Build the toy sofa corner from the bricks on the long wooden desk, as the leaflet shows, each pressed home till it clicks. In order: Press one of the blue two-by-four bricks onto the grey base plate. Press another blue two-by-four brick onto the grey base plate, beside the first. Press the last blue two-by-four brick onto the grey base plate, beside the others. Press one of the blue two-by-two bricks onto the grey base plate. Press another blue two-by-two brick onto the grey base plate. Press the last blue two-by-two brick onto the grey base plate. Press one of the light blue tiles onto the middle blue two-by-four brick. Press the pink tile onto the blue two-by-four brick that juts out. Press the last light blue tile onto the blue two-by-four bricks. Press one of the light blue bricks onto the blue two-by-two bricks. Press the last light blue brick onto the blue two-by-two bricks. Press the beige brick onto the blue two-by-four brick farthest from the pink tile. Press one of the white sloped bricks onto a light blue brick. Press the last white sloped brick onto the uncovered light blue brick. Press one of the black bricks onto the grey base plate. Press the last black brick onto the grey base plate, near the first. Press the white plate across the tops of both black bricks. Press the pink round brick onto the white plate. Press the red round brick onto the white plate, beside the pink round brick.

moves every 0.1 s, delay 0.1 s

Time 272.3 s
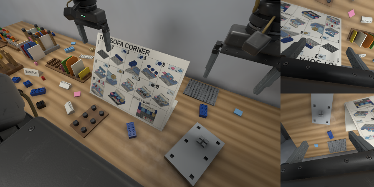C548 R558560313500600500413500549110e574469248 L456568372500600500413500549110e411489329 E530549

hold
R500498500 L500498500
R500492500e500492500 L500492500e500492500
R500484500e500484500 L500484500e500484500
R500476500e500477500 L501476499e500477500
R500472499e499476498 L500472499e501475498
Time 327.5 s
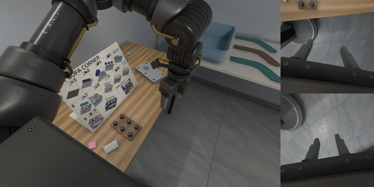C548 R640603294499600500577501564041e642518234 L529603330500600500575501566075e475511348 E530549

L497500500 B500500542
B500500551
L499500501 B500500559
R499500501 B500500566
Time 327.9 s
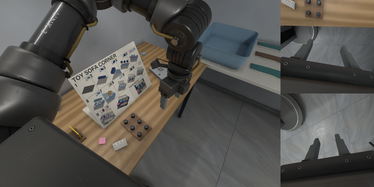C548 R640603294500600500577500564041e643518232 L529603330500600500575500566075e477511348 E530549

B500500571
L499500500500499500500 B500500577
L499500500 B500500582
B500500583
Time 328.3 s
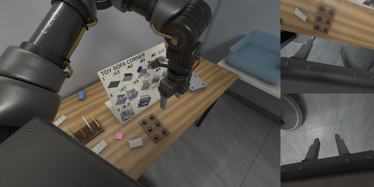C548 R640603294499600500577500564041e643518231 L529603330500600500575501566075e478511348 E530549

B500500584
B500500586
B500500585
B500500583
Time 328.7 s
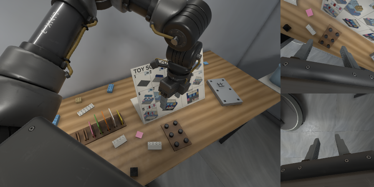C548 R640603294500600500577501564041e643518231 L529603330500600500575501566075e478511348 E530549

L499500500 B500500580
R500500500 B500500576
B500500571
B500500564
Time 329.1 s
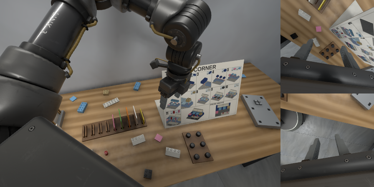C548 R640603295500600500577501564041e643518232 L529603330500600499575501566075e477511348 E530549

R500500499 B500500556
B500500547
R501500498 L501499499 B500500539
B500500530
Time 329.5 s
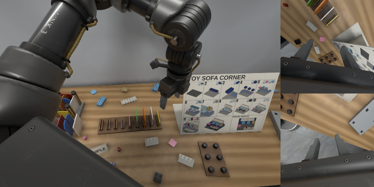C548 R640603294500600500577500564041e643518233 L529603330500600499575501566075e476511348 E530549

L501499499 B500500520
R501500499 L501500499 B500500510
R501500498 L502500499501501500500
hold
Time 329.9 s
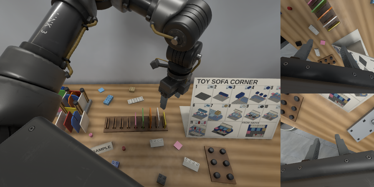C548 R640603294500600500577500564041e643518235 L529603330500600500575500566075e474511348 E530549

hold
hold
hold
L490501506500499500500
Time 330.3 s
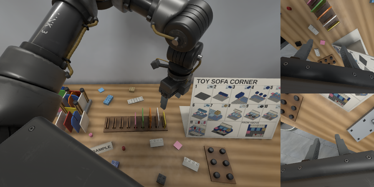C548 R640603294500600500577500564041e643518235 L529603330500600500575500566075e475511348 E530549

L479502513501497501473
L463505524501495501500
L450506532502494501500
L442507537502493502500e444505512
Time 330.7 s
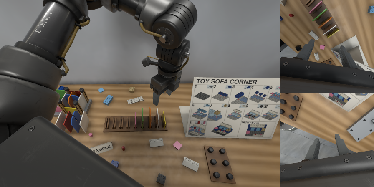C548 R640603294499600500577500564041e642518235 L519604337499600501572500569061e467512350 E530549

L439507538502493502500e443504508
L441507538502493502500e443506505
L440507537502493502500e443509502
L440508538502493502500e447510498
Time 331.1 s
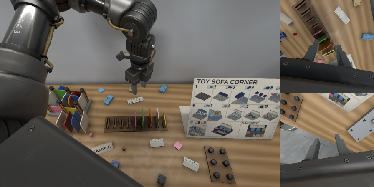C548 R640603294500600500577500564041e643518235 L495607352496600504565500576048e444515354 E530549

L440507538501493503500
L440507538502493503500
L440507538502493502500
L440507538502492502500
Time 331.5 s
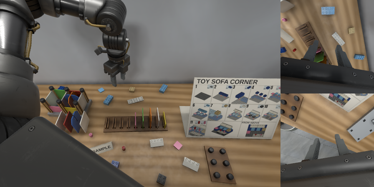C548 R640603294500600500577500564041e643518235 L471610367493600505558500582048e423519352 E530549

L440507537502492503500e464511490
L440507536502493503500e468509489
L438508535502493503500e470510489
L437509532502493503500e474512490
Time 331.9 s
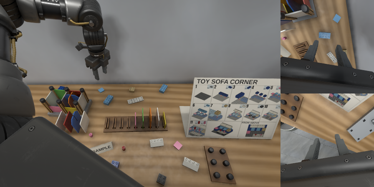C548 R640603294500600500577500564041e643518235 L446613381489599506549500587048e407524348 E530549

L436510530502493503500e476512490
L435511526502492503500e478512490
L434511522502492503500
L433512517502493503500
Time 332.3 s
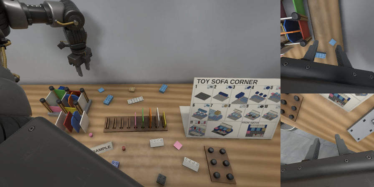C548 R640603294500600500577500564041e643518235 L420618392485599506539501592048e396529343 E530549

L432514513502493503500
L433518510501493503500
L434524509501493503500e486523493
L441533507501494503500e490528496
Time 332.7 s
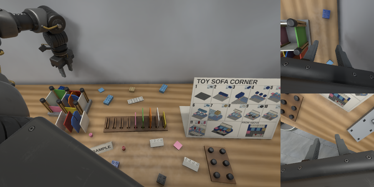C548 R640603294500600500577500564041e643518235 L393624396482598505530501595048e388536339 E530549

L448542506502495502500e495533500
Re500500500 L463546504501496502500e501531503
L477547503e506530506
Re500500500 L491539503501499501500e507523506
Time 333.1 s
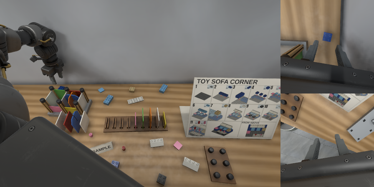C548 R640603294500600500577500564041e643518235 L374641398479598504523501597048e386548339 E530549

L498527502
L501513501
hold
hold
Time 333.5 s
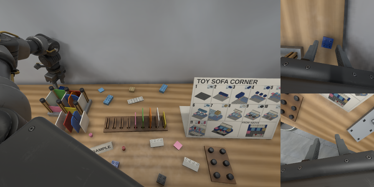C548 R640603294500600500577500564041e643518235 L372651398478597504523501597048e389555341 E530549

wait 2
L499508501
L497515501500501500500
L497518501
L499515501500501500460
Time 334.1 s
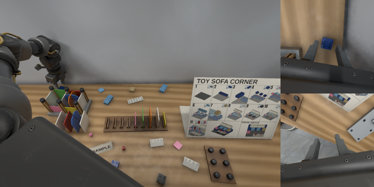C548 R640603294500600500577500564041e643518235 L372654399478597505523501597048e390556342 E530549

L500509500500500500460
L500503499501500500460
L500500500501500500460
L500499500500500500469
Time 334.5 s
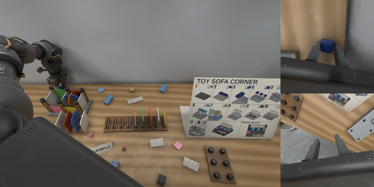C548 R640603294500600500577500564041e643518235 L371658399478597505524500597031e391559342 E530549

hold
L501498500
L500489500
L502477499500501500500
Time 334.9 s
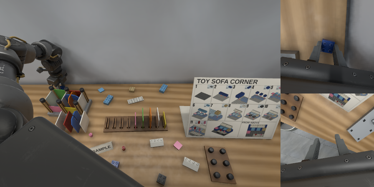C548 R640603294500600500577500564041e643518235 L371658399478597505524500597031e391559342 E530549

L513463497500504499500
L526455495500508499500
L542456494499514498500
L553464492498518498500
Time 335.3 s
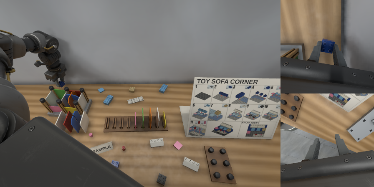C548 R640603294500600500577500564041e643518235 L376645398479598507529500596031e386551338 E530549

L562472491498520498500e501486500
L564479490498521498500e504487503
L565482490498521497500e509489507
L564484489498521497500e515489511
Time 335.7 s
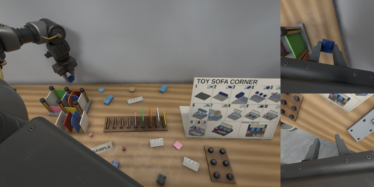C548 R640603294500600500577500564041e643518235 L399633395484598510553500585031e384546337 E530549

L566484487497522497500
L566485485497522498500e523484515
L564485483497522498500e525482515
L564484481497522498500e527481515
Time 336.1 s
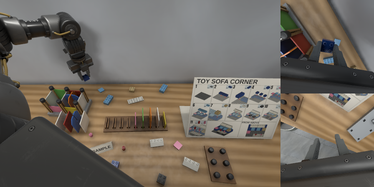C548 R640603294500600500577500564041e643518235 L425626390490599511576500565031e391541342 E530549

L562484476497522498500e529480514
L560484474497522498500e531479513
L559484470497523499500
L557484469496522499500e535479511
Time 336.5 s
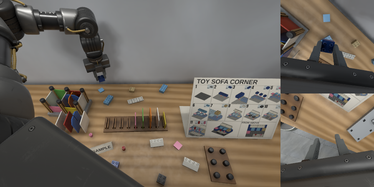C548 R640603294500600500577500564041e643518235 L450620382496599510592500539031e403533348 E530549

L556484466496522499500e537475509
L554484464497521499500e539477508
L554484461497522499500e542480507
L554484460497521500500
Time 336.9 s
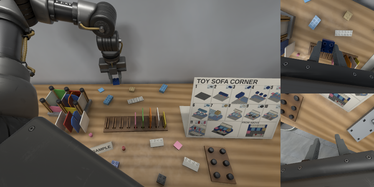C548 R640603294500600500577500564041e643518235 L472613369499600507600501510031e417524352 E530549

L552485461496521500500
L550485462496521500500
L545487466497519500500
L540488470498516500500e542486496
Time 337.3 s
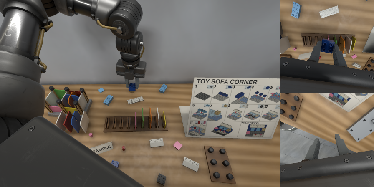C548 R640603294500600500577500564041e643518235 L493607353500600503598500480031e436517354 E530549

L529491478498512500500
L520493485498509500500
L510497493
hold
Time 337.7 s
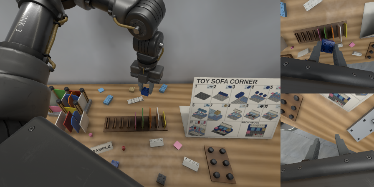C548 R640603294500600500577500564041e643518235 L506603344500600500592500462031e449513353 E530549

L500500500
hold
hold
B500500498
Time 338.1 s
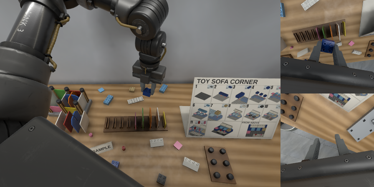C548 R640603294500600500577500564041e643518235 L507603343500600500592500461031e450513353 E530549

B500500492
B500500483
B500500472
R501500498 B500500463
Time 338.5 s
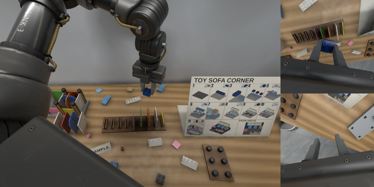C548 R640603294500600500577500564041e643518236 L508603343500600500592500461031e449513352 E530549

L502500499 B500500454
R501500498 B500500446
R501500499 B500500439
B500500434
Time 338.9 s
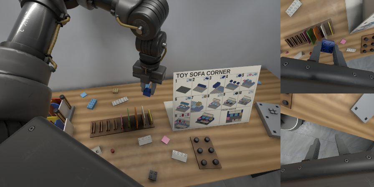C548 R640603293500600500577500564041e643518238 L508603343500600500592500461031e448513352 E530549

L500499499 B500500428
R500500499 L501499499 B500500422
B500500418
B500500416
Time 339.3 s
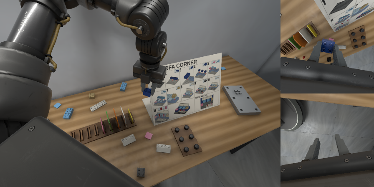C548 R641603293500600500577500564041e643518239 L508603343500600500592500461031e447513351 E530549

R500499499 B500500414
B500500414
B500500415
B500500416
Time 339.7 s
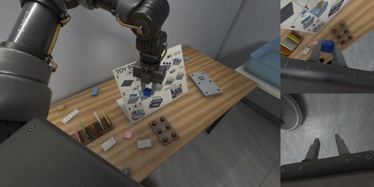C548 R641603293499600500577500564041e642518239 L508603343500600500592500461031e447513351 E530549

B500500418
B500500423
B500500427
R499500500 B500500433
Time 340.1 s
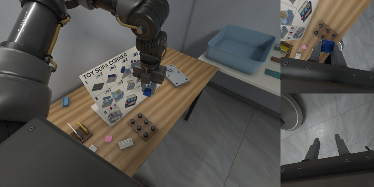C548 R640603293499600500577500564041e642518238 L508603343500600500592500461031e447513351 E530549

B500500439
L499500500 B500500448
B500500457
R499499501 L498500500 B500500464
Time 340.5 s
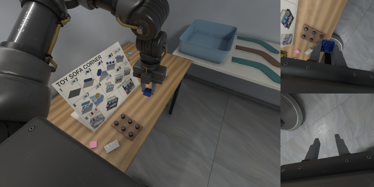C548 R640603293499600500577500564041e643518237 L508603343500600500592500461031e449513352 E530549

B500500473
R499500501 B500500483
R499500502 L498500501 B500500492
hold
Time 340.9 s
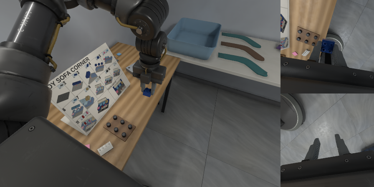C548 R640603294499600500577500564041e643518235 L508603343500600500592500461031e450513353 E530549

B500500499
L500500500 B500500497
R500500499 B500500495
B500500493
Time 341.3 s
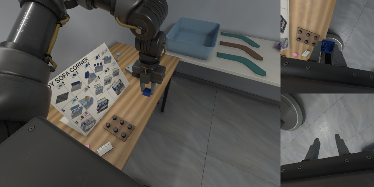C548 R640603294500600500577500564041e643518235 L507603343500600500592500461031e450513352 E530549

B500500491
B500500490
B500500489
B500500488
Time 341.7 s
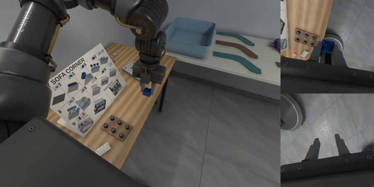C548 R640603294500600500577500564041e643518235 L507603343500600500592500461031e450513353 E530549

B500500486
B500500485
B500500484
B500500484
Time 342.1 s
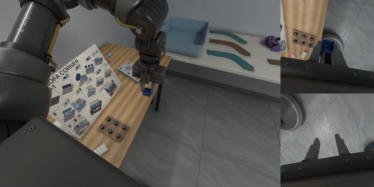C548 R640603294500600500577500564041e643518236 L507603343500600500592500461031e450513353 E530549

B500500483
B500500482
B500500482
B500500482
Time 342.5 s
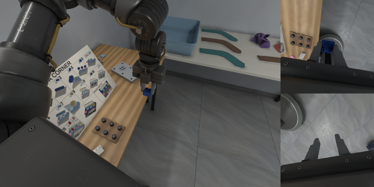C548 R640603294500600500577500564041e643518236 L507603343500600500592500461031e449513352 E530549

B500500481
B500500481
B500500482
B500500482
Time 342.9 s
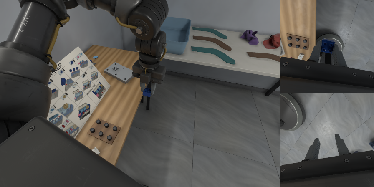C548 R640603294500600500577500564041e643518236 L507603343500600500592500461031e449513352 E530549

B500500482
B500500482
B500500483
B500500484
